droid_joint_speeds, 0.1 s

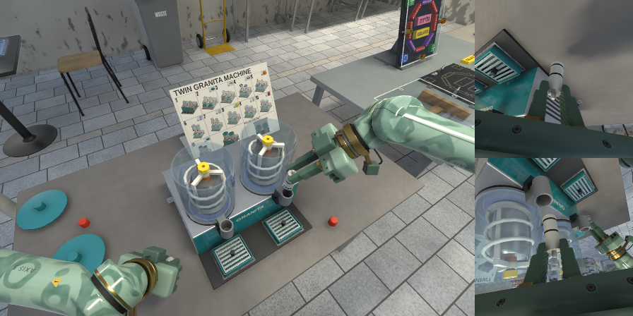R joints 70 54 -72 108 123 -68 -30, 458 -127 256, -1 69 -73, -100 -1 0, 19. L joints 59 50 -108 139 36 -94 116, 313 159 104, 46 -12 -88, 26 97 0, 18. Torso joints 316. Base. Head 0 49. Camera 153 0 656, 66 0 -75, 0 -100 0

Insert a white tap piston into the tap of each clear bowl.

[-0.12, -0.03, -0.02, -0.06, -0.10, 0.10, -0.12, 1.00, 0.47, -0.61, 0.26, 0.10, 1.09, -0.77, 0.44, 1.00, -0.010, 0.000, 0.000, 0.00, 0.00, 0.00]
